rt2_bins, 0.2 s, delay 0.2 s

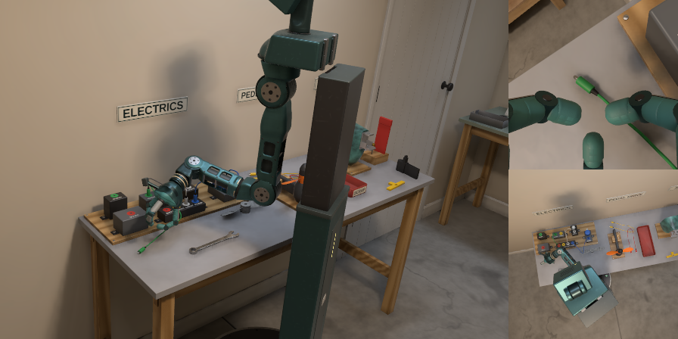R 390 192 878, 25 48 -84, 10 -87 -47, 24, tips 0 -20 137, 18 10 137, -18 10 137. Base. Camera -431 1453 1773, 33 -85 -41, -91 -39 9

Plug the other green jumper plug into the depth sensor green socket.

0 129 130 120 132 141 124 213 128 128 128 128 128 128 128 128 128 128 128 128
